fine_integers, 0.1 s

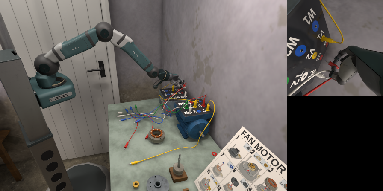R 729 -388 162, 31 -80 -51, 94 35 1, 1, tips 18 35 106, 21 57 108, 7 45 63. Base. Camera -112 -967 657, 56 67 -49, 75 -66 -3
72855,-38816,16233,12562,17919,-7004,59,1790,3531,10592,2139,5679,10823,658,4500,6272,0,0,0

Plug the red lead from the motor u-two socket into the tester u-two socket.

74002,-38860,16252,12582,17528,-6728,0,1890,4531,10092,2039,4579,10223,659,4503,6263,-5,0,-1
